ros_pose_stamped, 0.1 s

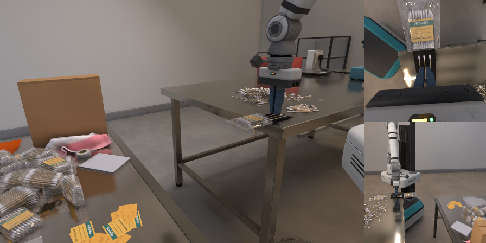R 335 332 649, 0 0 -100, 71 70 0, 5. Camera -373 421 838, 91 26 -31, 27 -96 -4
pose: {position: {x: 0.3349, y: 0.3322, z: 0.6487}, orientation: {x: 0.386, y: 0.923, z: 0.001, w: 0.001}}
gripper: {position: 0.0055}

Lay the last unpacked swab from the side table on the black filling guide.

pose: {position: {x: 0.3349, y: 0.3323, z: 0.6765}, orientation: {x: 0.385, y: 0.923, z: 0.001, w: 0.001}}
gripper: {position: 0.0454}
